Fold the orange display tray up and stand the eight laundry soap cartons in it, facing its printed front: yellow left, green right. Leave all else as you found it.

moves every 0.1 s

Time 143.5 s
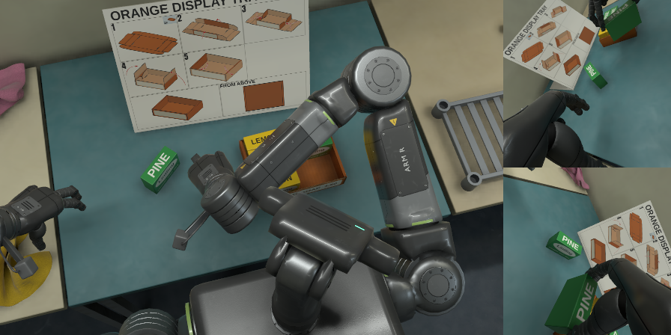C569 R486753337524597510442506581088t514496625i524600626m506598626r490542556l478541551e551691361 L408757320500600499441500420088t515505625i524402626m506402625r490460566l478461560e387729228

R532496517499534498500e509478493
R533496518499534499500e512475491
R533496518498534499500e516474491
R533497517498534500500e516479492
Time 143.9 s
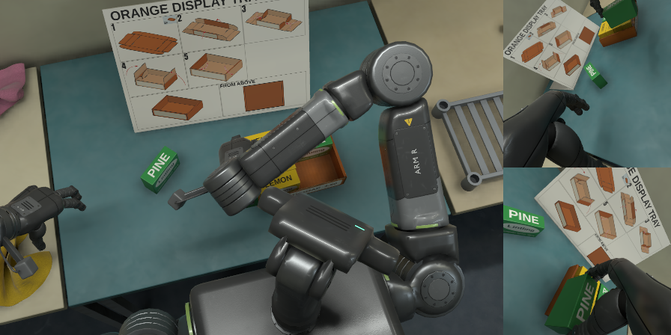C569 R499752344527596496485508598088t514496625i524600626m506598626r490542556l478541551e556683358 L408757320500600499441500420088t515505625i524402626m506402625r490460566l478461560e387729228

R533497517498534500500e516487495
R534498517499534500500
R534499517498534500500e521493498
R534499517498533500500t501513502i499492502r500501500e520486493
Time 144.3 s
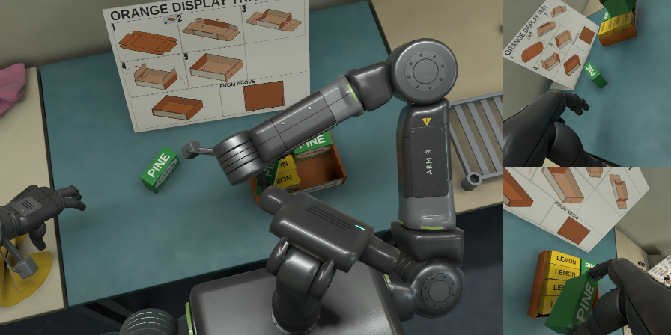C569 R512752350521596482531511594088t514496625i524600626m506598626r490542556l478541551e565679357 L408757320500600499441499420088t515505625i524402626m506402625r490460566l478461560e387729228

R534500517498534500500e520481489
R534502516499533500500e521487492
R535504516499534501500
R535504516499534501500
